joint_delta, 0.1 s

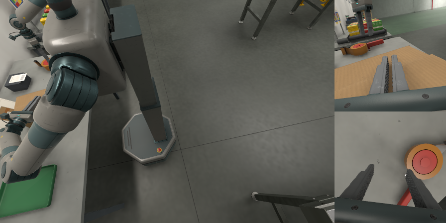R joints 91 69 -111 89 -87 64 -11, 586 -539 137, 9 7 -99, 49 -87 -2, 72. L joints 54 18 -81 68 -30 54 -102, 566 -138 143, -28 -95 -14, -96 29 0, 8. Torso joints 805. Base. Camera -153 550 840, -7 -48 -88, -97 24 -5

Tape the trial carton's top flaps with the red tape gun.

R485526506429508498540490 L500499498500498497500501
